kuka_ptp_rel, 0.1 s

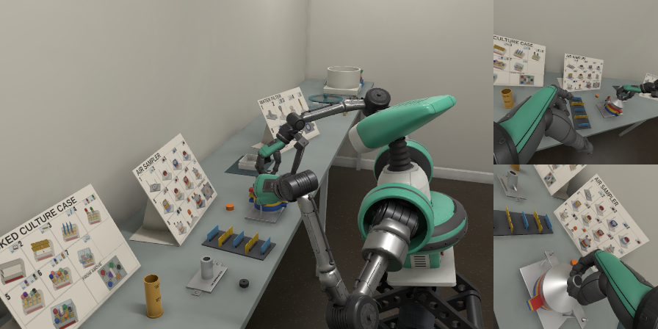R joints -20 131 39 108 114 -43 11, 548 -177 156, 1 -2 -100, 85 53 -1, 16, tips 15 31 124, 23 61 125, 6 63 125, -10 43 56, -22 41 51. L joints 32 59 40 119 110 -96 56, 378 294 317, -1 -82 -57, -100 1 0, 68, tips 15 9 124, 15 -103 125, 6 -44 74, -10 -40 66, -21 -39 60. Torso joints 174. Base. Camera 59 1373 828, 33 -87 -36, -94 -35 -1

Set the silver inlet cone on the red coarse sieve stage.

R: GRIP(13.9)
R: SET_thumb({thumb_x -2.1, thumb_y -21.1, thumb_z 7.0})
R: SET_index({index_x 1.1, index_y 10.0, index_z 3.0})
R: SET_middle({middle_x 0.7, middle_y 10.0, middle_z 4.0})
L: GRIP(67.6)
